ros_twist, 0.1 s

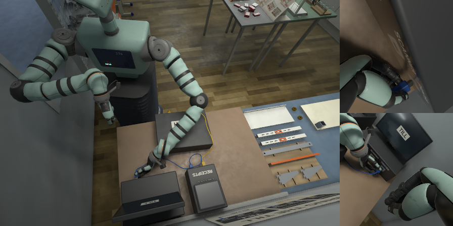R 398 44 243, 0 0 -100, 94 34 0, 0, tips 8 35 103, 19 38 104, 3 43 106. L 597 158 45, 61 -80 0, -7 -5 100, 7, tips 12 -30 104, 17 -50 104, 3 -49 104. Base. Camera 721 319 926, -49 -2 -87, -8 100 2

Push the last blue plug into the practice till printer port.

right_twist: {linear: {x: 0.000, y: 0.000, z: 0.000}, angular: {x: 0.00, y: 0.00, z: 0.00}}
right_gripper: {position: 0.000}
right_thumb: {thumb_x: 0.000, thumb_y: 0.000, thumb_z: 0.000}
right_index: {index_x: 0.000, index_y: 0.000, index_z: 0.000}
right_middle: {middle_x: 0.000, middle_y: 0.000, middle_z: 0.000}
left_twist: {linear: {x: 0.015, y: 0.005, z: 0.002}, angular: {x: 0.00, y: 0.00, z: 0.00}}
left_gripper: {position: 0.000}
left_thumb: {thumb_x: 0.000, thumb_y: 0.000, thumb_z: 0.000}
left_index: {index_x: 0.000, index_y: 0.000, index_z: 0.000}
left_middle: {middle_x: 0.000, middle_y: 0.000, middle_z: 0.000}
cmd_vel: {linear: {x: 0.000, y: 0.000}, angular: {z: 0.00}}
